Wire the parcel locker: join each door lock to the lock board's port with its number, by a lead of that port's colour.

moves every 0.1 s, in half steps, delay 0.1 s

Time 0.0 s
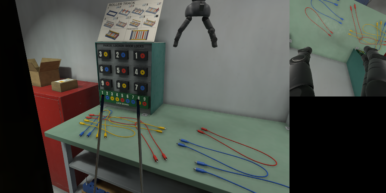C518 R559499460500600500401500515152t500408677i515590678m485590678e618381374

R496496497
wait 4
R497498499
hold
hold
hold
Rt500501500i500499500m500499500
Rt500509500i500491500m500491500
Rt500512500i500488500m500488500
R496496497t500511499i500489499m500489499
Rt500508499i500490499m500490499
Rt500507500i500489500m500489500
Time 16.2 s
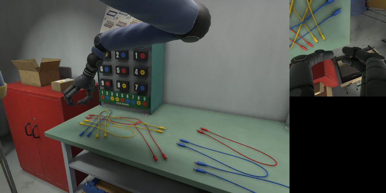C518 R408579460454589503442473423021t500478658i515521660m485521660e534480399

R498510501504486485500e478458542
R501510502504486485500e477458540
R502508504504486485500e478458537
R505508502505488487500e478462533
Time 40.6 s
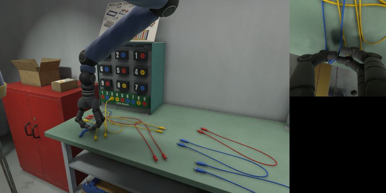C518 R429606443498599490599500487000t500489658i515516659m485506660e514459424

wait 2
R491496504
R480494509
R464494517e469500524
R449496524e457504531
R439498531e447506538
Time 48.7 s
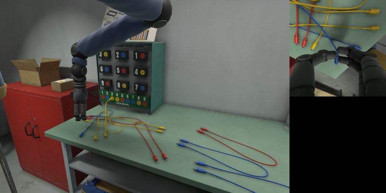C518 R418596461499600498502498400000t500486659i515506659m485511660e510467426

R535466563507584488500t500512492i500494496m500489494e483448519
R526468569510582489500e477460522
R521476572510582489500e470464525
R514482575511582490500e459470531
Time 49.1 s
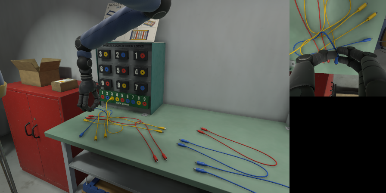C518 R426590475506600502444505417000t500487659i515506658m485511660e505458431

R505484580514582491500e456484530
R498496579516584492500e444484536
R491502579519582493500e435492540
R486504582519582493500e438516534
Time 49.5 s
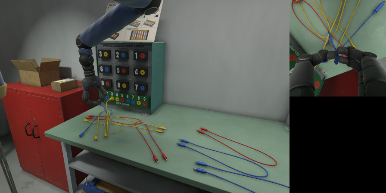C518 R427588492514599505408515465000t500487659i515506658m485511660e494454438

R485514576520576495500e439536531
R486516578520572495500e428514534
R491528569518558496500e432514530
R496522566516546497500e446522521
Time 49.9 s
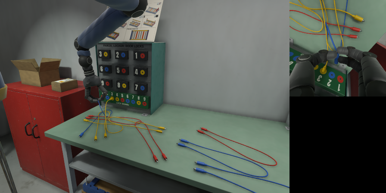C518 R425592509521597508404519520000t500487659i515506658m485511660e480457444

R503522554511528499500e466530512
R509514542506514499500
R508506527
R504502514
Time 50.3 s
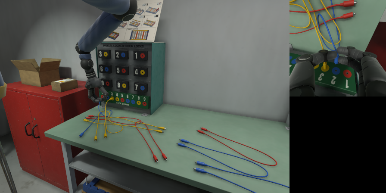C518 R426596520524597510409518538000t500487659i515506658m485511660e474461446

hold
hold
hold
R501498506
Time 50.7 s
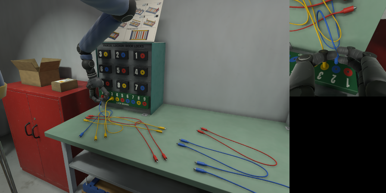C518 R427596521524597510409518538000t500487659i515506658m485511660e474461446

R504496514
R505496520
R507496523
R507496519
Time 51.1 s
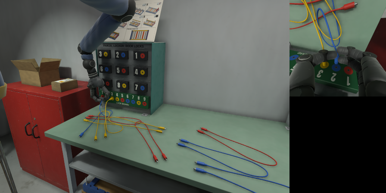C518 R428596525524597510409518538000t500487659i515506658m485511660e473462447

R504496514
R502494510
R504494514
R507492519
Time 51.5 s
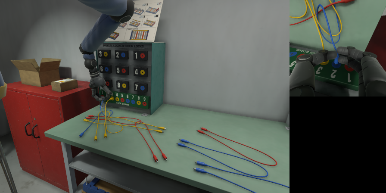C518 R429595527523597510409518538000t500487659i515506658m485512660e472462447

R511494523
R510494522
R509494518
R509494518
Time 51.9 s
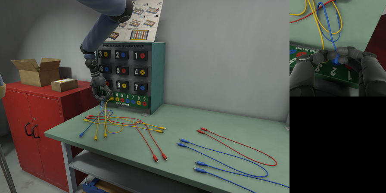C518 R430595529523597510409518537000t500487659i515506658m485512660e471463447

hold
hold
R504494509500500500500t500511493i500495498m500490495
R500496500t500503496i500503500m500498497
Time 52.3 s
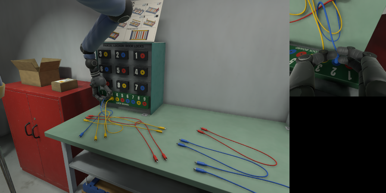C518 R430595529524597510409518537000t500487659i515506658m485512660e471463447

R499496498t500494500i500512502m500506500
Rt500490501i500515502m500510500
Rt500489502i500515502m500510501
R496496495t500493500i500508501m500506500
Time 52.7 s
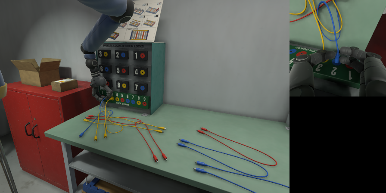C518 R430595529523597510409518538019t500478659i515519660m485520660e472462447

R490488489t500498499i500502500m500502500
R487480482500498500500t500501499
R479474466498494501500e512478497
R472470447494484501500
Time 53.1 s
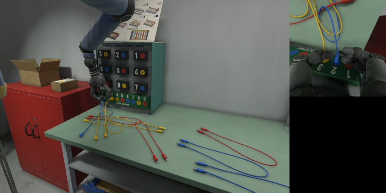C518 R428592525523597510408518536023t500477658i515522660m485522660e474459447

R466472434487466502500
R465480426479450503500
R463488422474434506500
R461494423473424508500t500496500i500504500m500504500e512478497
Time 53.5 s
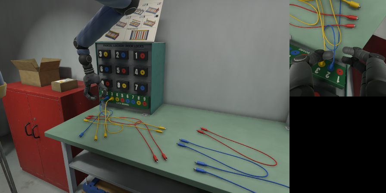C518 R421588510518598506402518501022t500477658i515522660m485522660e478453445

R462502421474416510500t500487501i500513500m500513500e512478497
R463510422475416512500t500485503i500514503m500514503e508484498
R464518424476416514500t500489503i500511503e506496499
R463530427477414517500e504502498
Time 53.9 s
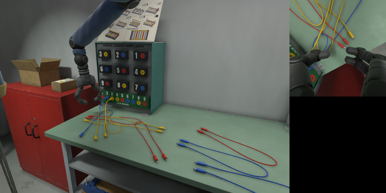C518 R413591494510599497419506442049t500463661i515535662m485535662e481449444

R468538433480418518500
R469548439481420520500
R473556448484426518500
R479558461489438519500
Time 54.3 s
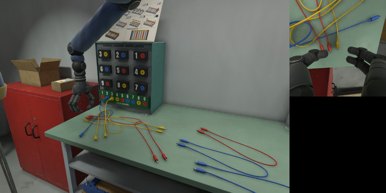C518 R407601481502599487465488407052t500462662i515536663m485536663e480452445

R486554476492456515500
R494546487495472509500
R496530495498486505500
R496514497t500501499
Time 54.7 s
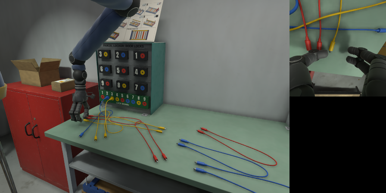C518 R405610477498599483489483402051t500463661i515536663m485536663e478457445

R501510493
R502504490t500499500e498500501
R503500483e505498497
R502496477t500499501
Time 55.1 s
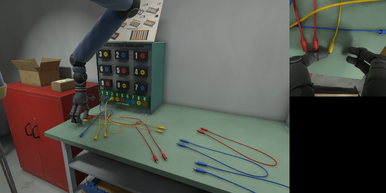C518 R406612476498598483489483402052t500462661i515536663m485536663e479457445

R504498467
R504498463
R503498459
R502498462
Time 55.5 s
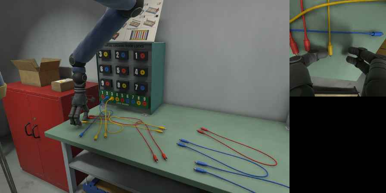C518 R407611468498599483489483402052t500462662i515536663m485536663e483458443

R501498469
R499498474
R499498483
R498498487
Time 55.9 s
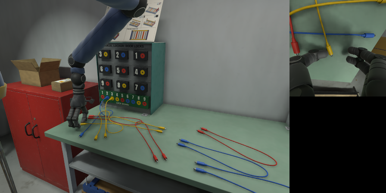C518 R408611463498598483489483402052t500462662i515536663m485536663e486458442

hold
hold
hold
R491494504
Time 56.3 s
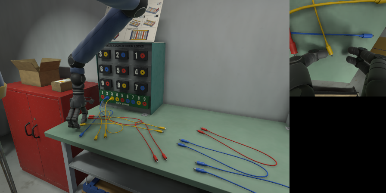C518 R408611462498598483489482402052t500462662i515536663m485536663e486458442

R485490510t500501500
R475482518
R469476528
R466476545e458488520
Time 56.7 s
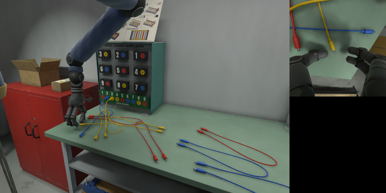C518 R404608466497598483489482402051t500462662i515536663m485536663e482457443

R468482559e454490520
R475494567
R484506565
R497514555
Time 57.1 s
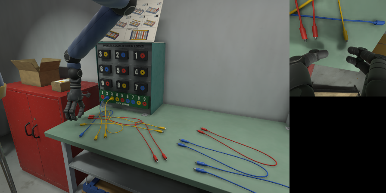C518 R399607479498598482489482402051t500462662i515536663m485536663e473456447

R505518539
R508516525
R506510513
R504504503
